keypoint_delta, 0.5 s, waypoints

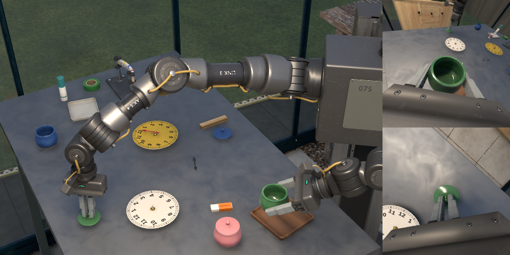R -319 1206 1180, -3 99 -14, -98 0 18, 10. L 178 1085 1092, -85 50 15, 18 0 98, 73. Camera 1244, -2 61 79, 100 3 0

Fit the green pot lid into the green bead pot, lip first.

R539399500495501505514501496 L501499500498501491501501510
